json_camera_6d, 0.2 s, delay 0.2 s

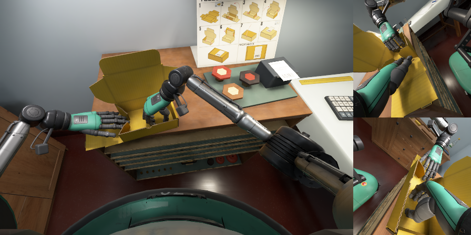R -69 14 594, 9 52 85, -98 20 -2, 29, tips 15 25 125, 21 69 125, 4 69 125, -12 69 121, -28 71 109. L -285 71 597, 12 49 86, -94 33 -6, 29, tips 56 -104 74, 27 -143 97, 4 -153 102, -17 -144 98, -40 -123 85. Base. Head 0 54. Camera 1358, 0 -54 -84
{"right": {"position": [-0.069, 0.014, 0.594], "rotation": [0.179, 0.832, -0.525, -0.980, 0.197, -0.022], "gripper": 0.029, "thumb": [0.015, 0.025, 0.125], "index": [0.021, 0.069, 0.125], "middle": [0.004, 0.069, 0.125], "ring": [-0.012, 0.069, 0.121], "little": [-0.028, 0.071, 0.109]}, "left": {"position": [-0.285, 0.071, 0.597], "rotation": [0.311, 0.807, -0.503, -0.943, 0.327, -0.060], "gripper": 0.029, "thumb": [0.056, -0.104, 0.074], "index": [0.027, -0.143, 0.097], "middle": [0.004, -0.153, 0.102], "ring": [-0.017, -0.144, 0.098], "little": [-0.040, -0.123, 0.085]}, "base": [0.000, 0.000, 0.000], "head": [0.000, 0.949]}

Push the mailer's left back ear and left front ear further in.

{"right": {"position": [-0.068, 0.019, 0.601], "rotation": [0.179, 0.831, -0.527, -0.979, 0.205, -0.009], "gripper": 0.035, "thumb": [0.015, 0.025, 0.125], "index": [0.022, 0.081, 0.127], "middle": [0.004, 0.069, 0.125], "ring": [-0.012, 0.069, 0.121], "little": [-0.028, 0.072, 0.109]}, "left": {"position": [-0.229, 0.058, 0.614], "rotation": [0.316, 0.806, -0.501, -0.940, 0.338, -0.048], "gripper": 0.029, "thumb": [0.054, -0.105, 0.074], "index": [0.026, -0.143, 0.097], "middle": [0.004, -0.153, 0.103], "ring": [-0.018, -0.145, 0.097], "little": [-0.039, -0.123, 0.085]}, "base": [0.000, 0.000, 0.000], "head": [0.000, 0.949]}
